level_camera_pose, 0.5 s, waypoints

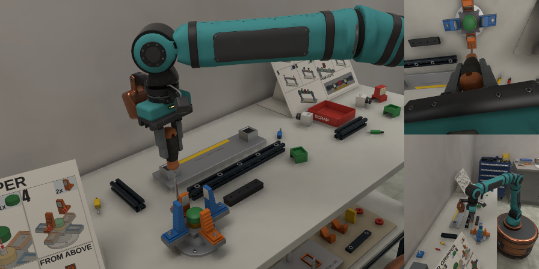R -105 402 703, 0 100 0, -71 -1 -70, 31. Camera 620, -4 47 88, 100 9 0
R474600426500600500429499430031

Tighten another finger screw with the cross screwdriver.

R473601425500600500412500547022
